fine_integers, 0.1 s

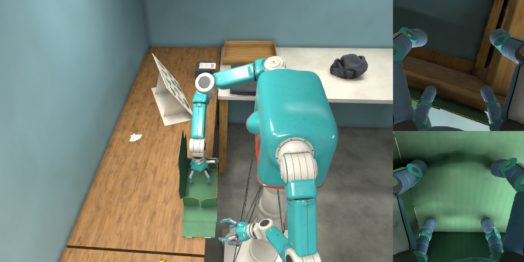R 368 -69 836, -3 0 -100, 68 73 -2, 90, tips 0 -51 123, 52 0 123, 0 52 123, -52 0 123. L 231 193 758, 81 -21 -55, -38 53 -76, 90, tips 0 52 123, 51 0 123, 0 -51 123, -51 0 123. Base. Camera 249 984 2102, 9 -74 -67, -100 -8 -4
36806,-6941,83606,-11395,-29003,233,8989,0,-5142,12343,5208,0,12277,0,5187,12301,-5164,0,12314,23111,19282,75825,-9664,20539,-7800,8965,0,5167,12334,5119,0,12280,0,-5139,12295,-5148,0,12336,0,0,0

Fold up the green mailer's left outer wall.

36459,-7272,82583,-11298,-28780,845,9348,0,-5144,12341,5281,0,12263,0,5564,12501,-5013,0,12330,24418,19363,75716,-9727,20548,-7881,8956,0,5227,12364,5156,0,12279,0,-5175,12293,-5185,0,12334,4,2,-2
